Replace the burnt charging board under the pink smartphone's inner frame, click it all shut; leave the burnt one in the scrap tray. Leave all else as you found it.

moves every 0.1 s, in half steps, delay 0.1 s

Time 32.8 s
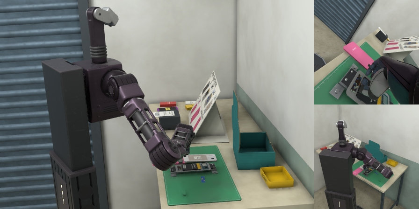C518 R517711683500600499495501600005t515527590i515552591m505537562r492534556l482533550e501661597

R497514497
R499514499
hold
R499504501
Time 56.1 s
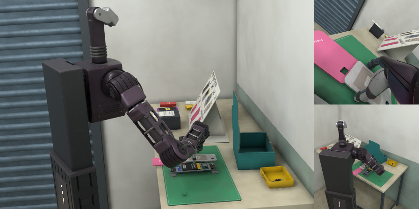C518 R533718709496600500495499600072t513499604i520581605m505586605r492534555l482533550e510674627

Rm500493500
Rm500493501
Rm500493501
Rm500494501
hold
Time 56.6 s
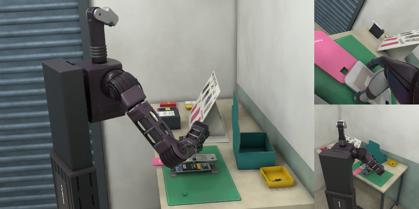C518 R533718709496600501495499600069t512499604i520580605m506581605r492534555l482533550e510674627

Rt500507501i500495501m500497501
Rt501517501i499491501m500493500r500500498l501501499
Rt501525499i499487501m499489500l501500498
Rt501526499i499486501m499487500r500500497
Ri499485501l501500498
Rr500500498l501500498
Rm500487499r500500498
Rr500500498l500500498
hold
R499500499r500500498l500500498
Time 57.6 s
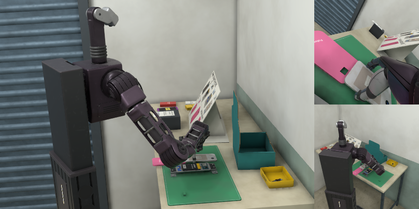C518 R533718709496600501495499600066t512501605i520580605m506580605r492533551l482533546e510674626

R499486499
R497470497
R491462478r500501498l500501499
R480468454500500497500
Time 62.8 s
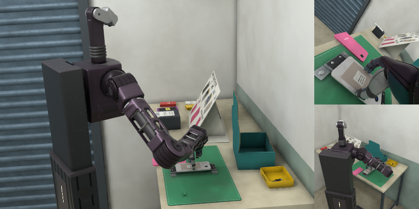C518 R530713683501600501495499600051t512506604i520570605m506571605r492533556l482533550e505661601

R501506499i500502500
R501496499
R500488500
R497488503
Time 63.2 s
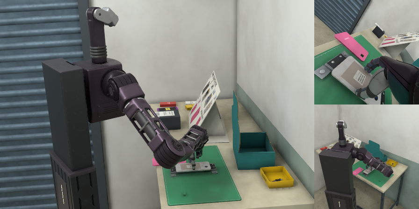C518 R531712682500600500495500600052t513507605i520572605m506572606r492533556l482533550e505661600

R497492503
Rm500499500
hold
R497500503t500493500i500506500m500506500
R488496510t500482499i500514500m500518500
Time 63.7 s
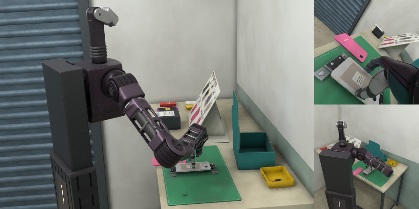C518 R530711682500600500495500600052t513507605i520572605m506572606r492533556l482533550e506660600

R472492520i500514500
R448494534
R430500547i500505499e477540525
R423502551e471548533
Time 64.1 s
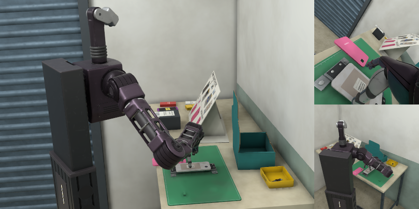C518 R523710687500600500495500600080t513490603i520587605m506589606r492533556l482533550e503665603

R422500553500498500500
R419500553
R419500553
R421502551
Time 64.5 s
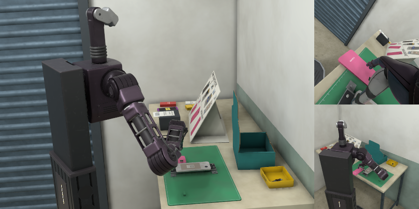C518 R506710698500600500494500600080t513490603i520589604m506590606r492533556l482533550e496676612

R430508547
R453520532
R476528516
R492520506
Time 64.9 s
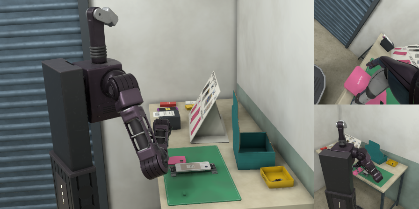C518 R494713706500600500494500600080t513490603i520589604m506590606r492534556l482533550e490681619

hold
R499502501
hold
hold
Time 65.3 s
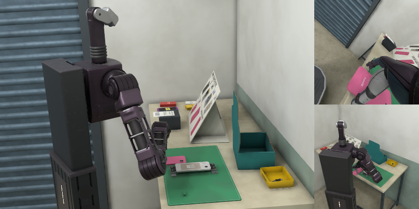C518 R493715707500600500494500600080t513490603i520589604m506590606r492534556l482533550e489682619

R500508503
R499516504
R499518504
R499516501
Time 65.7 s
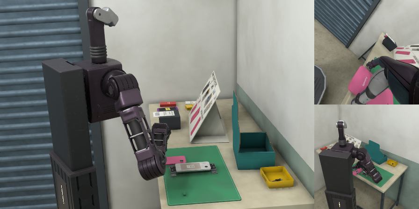C518 R493718707500600500494500600080t513490603i520589604m506590606r492534556l482533550e489682619

R500510500
R500504500
hold
Rt500509502i500495501m500494500
Rt500510502
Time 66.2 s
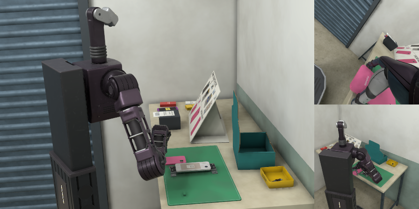C518 R493719707500600500494500600080t513490603i520589604m506590605r492534556l482533550e488682618

Rt500509501i500495501
Rt500505500i500499499m500495500
Rt500499500i500504499m500494500
hold
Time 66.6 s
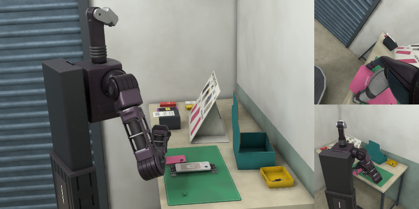C518 R493719707500600500494500600074t513497604i520583606m506585605r492533556l482533550e488682618

Rm500494501
Rm500494500
hold
hold
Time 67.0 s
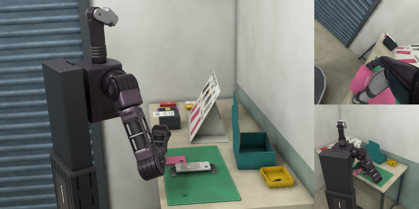C518 R493719707500600500494500600076t513495604i520587605m506581605r492534556l482533550e488682618

Rt500507501i500498500m500498500
Rt500517502i500493502m499494501r500500498l500500498
Rt501525501i500489502m499490500l501500498
Rt500524501m499488500r500500497
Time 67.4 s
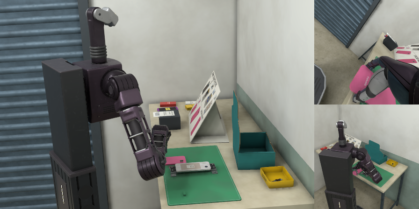C518 R493719707500600500494500600071t513499605i520583606m505582605r492533554l482533549e488682618

Ri499491501m500485499l501501498
R500502503t500522500i499492502r500500498l501500498
Rr500500498
Rr500500498l500500498
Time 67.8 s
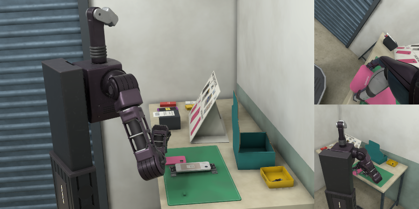C518 R493719707500600500494500600070t513499605i519583606m505581605r492533552l483533547e488682618

hold
R500500503r500500498l500500498
R500486503
R503470500r500500498l500500498
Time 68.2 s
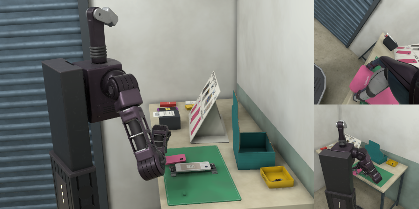C518 R493718707500600500494500600070t513499605i519582606m505581605r492533550l482533545e489682619

R512462487
R528464471
R544476456
R555492448t499522500r500501499l500501499
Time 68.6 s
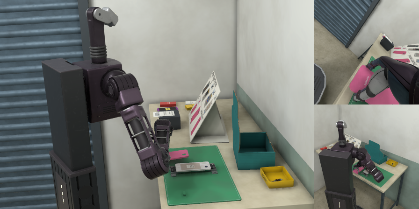C518 R499711701500600500494500600070t513499605i519582606m505581605r492533549l482533544e494677613

R559500443e523452441
R559500441
R559500441
R555502445r500501499l500501500
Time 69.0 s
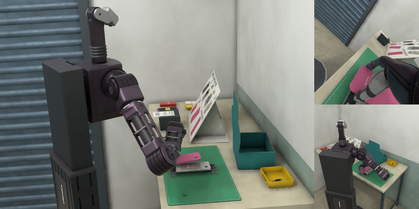C518 R511711688500600500494500600070t512499605i519582606m505581605r492534548l482534543e499666601

R543508458
R528512474
R512508490
R503502497r499501500
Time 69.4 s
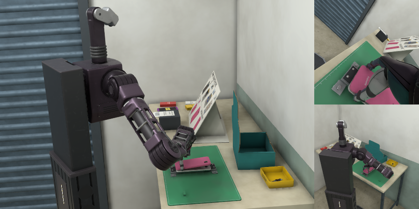C518 R518712682500600500494500600070t512499605i519582606m505581605r492535547l482535543e501660597

hold
hold
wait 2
R497500503499502504500
R497500503499502507500
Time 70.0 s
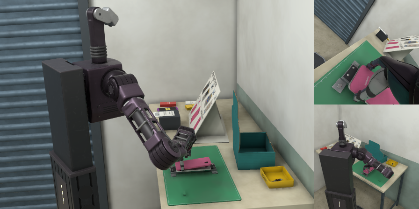C518 R518712682499600500495500600070t512499605i519582606m505581605r491536547l482535543e501660597

R500500503500502508500
R501502501502502507500
R501502501502502507500
R499502501500500508500
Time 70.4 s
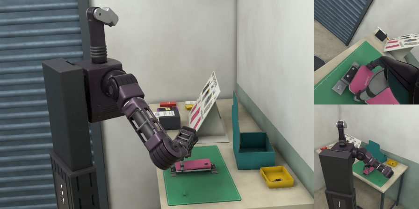C518 R518713682493600501496499600070t512499605i519582606m505581605r491536547l482535543e502660597

R497508503
R499512501
R499508501
hold
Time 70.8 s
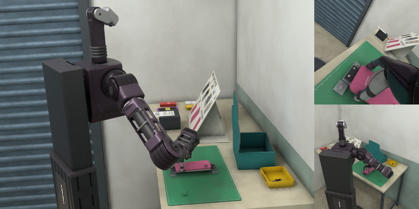C518 R518714682491600500496499600070t512499605i519582606m505581605r491536547l482535543e502661598

Rt502522500m500485500
R499500501
Rt501517501i500495501m500489500
Rt500506501i500498501m500496500
Rt500499500i500501500m500501500
Rt500497500i500502499m500504499
hold
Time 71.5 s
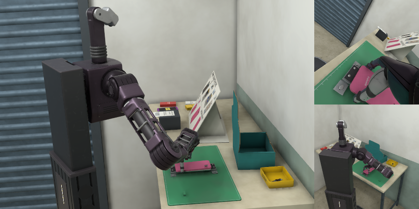C518 R518714682491600500496499600074t512496605i520583606m505583605r491536547l482535543e502661598

Ri500501500m500502500
hold
Rt500498500i500502500m500503501r500499502l500500501
Ri500501500r500498505l500500503
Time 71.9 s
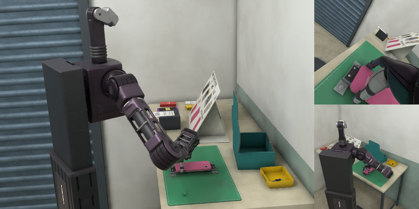C518 R518714682491600500496499600078t512495605i520585606m505585605r491536547l481535543e502661598

R499490501t501498499m500502500r500500504l500499503
R501478501t501498500i500501500r500500502l501498505
R507478501i500501500r500500502
R514486502t500506501i500497500m500494500r500499504l501499504
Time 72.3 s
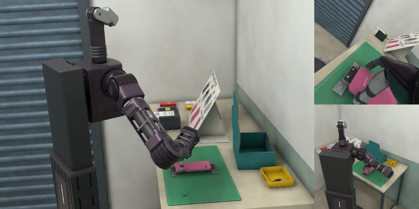C518 R518711682491600500496499600080t513492604i520586605m505587605r491535552l482533548e503659597

R517494502500500497500t500514501i500490500m500488500
R520498502i500490500m500488500
R520500502498500496500i500490499m500490500
R518500504500500494500t500501499i500497499
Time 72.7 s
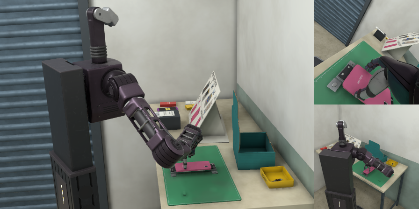C518 R523710682493600500496500600056t513506605i520575606m505575605r491534555l482533550e505659598

R517502502500500494500i500501500m500499500
R517500502500498494500t500506500i500498501m500497500l500500499
R518500504500498494500t500501500i500499500m500499500l500499500
R518500504498500496500t500508500i500494500m500496500l500500499
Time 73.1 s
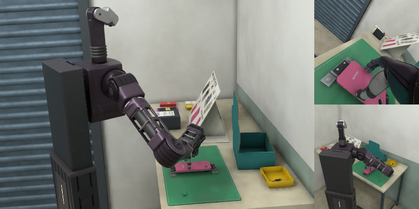C518 R527711682497600500495500600051t513508605i520572606m505571605r491534555l482533550e506659599

R518500501498500496500t500499500i500499500m501500500l500500501
R517500502500500494500m500501500
R511500503
Rt500498500m500501500
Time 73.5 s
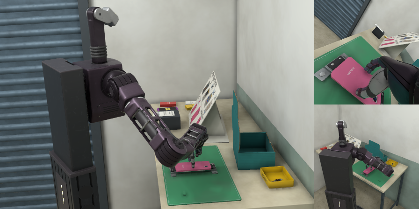C518 R531711683500600500495500600051t513508605i520571606m505572605r491534555l482533551e506659600

hold
Rl500500499
R499502501
R499510501
R497518500
R499522501
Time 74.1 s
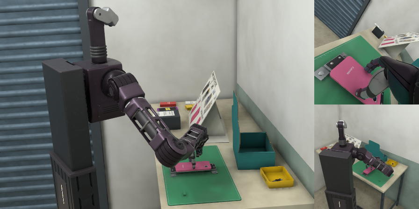C518 R531712683500600500495500600052t513507605i520571606m506572605r491534555l482533550e506660600

R499526499
R499518499
R499506499
R499496499i501501499
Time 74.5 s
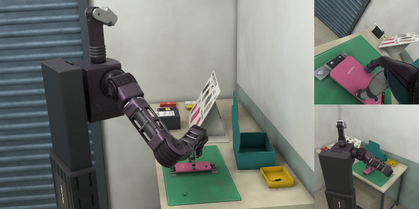C518 R531712683500600500495500600052t512507604i519571606m505572605r491534555l482533550e506660600

R499488499
R499486501i501501500
hold
Ri500500501
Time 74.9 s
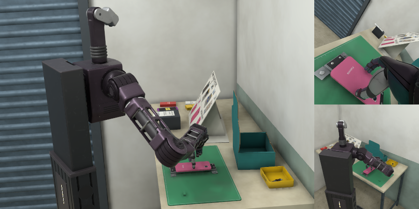C518 R531711682500600500495500600052t513507605i520572605m506572605r491534555l482533550e507659600

hold
R499498501t500493500i499506500m500506500
R497484500t500482499i499515500m500518500
R496468499
R490458493i500509499
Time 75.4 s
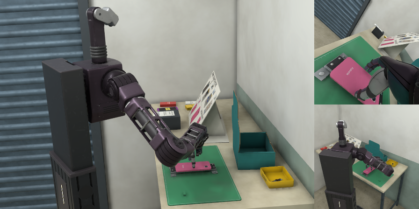C518 R530708682500600500495500600074t512496605i520582606m506583606r491534555l482533550e507658599

R483454486i500505499
R475458479e495468470
R470462477
R467464474
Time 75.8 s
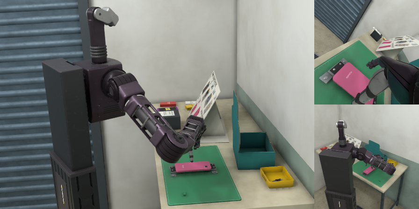C518 R527699679500600500495500600080t513489603i520589604m506590605r491534555l482533550e507651593

R468464472
R470466474
R471468475
R473470477
